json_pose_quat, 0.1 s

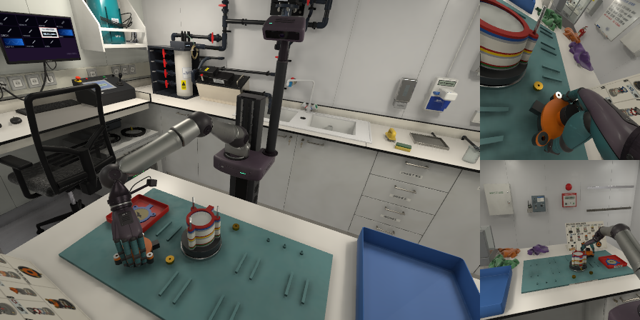R 752 0 55, 1 1 -100, 52 85 1, 85, tips 15 0 125, 21 99 126, 4 100 125, -12 96 122, -27 96 106. Base. Camera 1087 473 661, -81 -35 -47, -43 90 6
{"arm": {"position": [0.752, 0.000, 0.055], "rotation": [0.003, 0.269, 0.963, 0.005], "gripper": 0.085, "thumb": [0.015, 0.000, 0.125], "index": [0.021, 0.099, 0.126], "middle": [0.004, 0.100, 0.125], "ring": [-0.012, 0.096, 0.122], "little": [-0.027, 0.096, 0.106]}, "base": [0.000, 0.000, 0.000]}

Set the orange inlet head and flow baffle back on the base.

{"arm": {"position": [0.751, 0.000, 0.068], "rotation": [0.004, 0.269, 0.963, 0.005], "gripper": 0.070, "thumb": [0.016, 0.028, 0.125], "index": [0.020, 0.083, 0.129], "middle": [0.004, 0.091, 0.126], "ring": [-0.012, 0.095, 0.122], "little": [-0.027, 0.096, 0.107]}}
